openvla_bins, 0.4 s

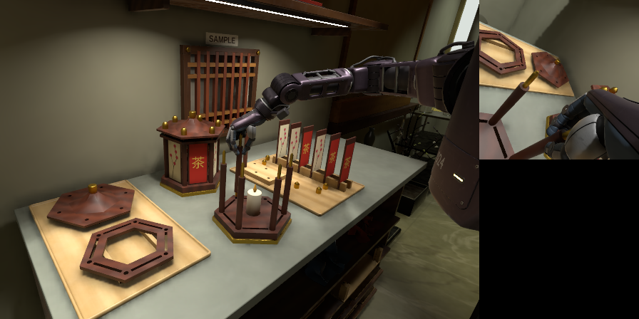R 2 -24 769, -10 91 40, -99 -11 -1, 7, tips 12 29 104, 20 47 105, 5 51 105, -9 36 47, -18 35 42. Base. Camera 446, 6 -93 -37

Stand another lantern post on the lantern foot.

128 129 129 128 128 128 0 128 128 128 128 128 128 128 128 128 128 128 128 128 128 128 128 128 128
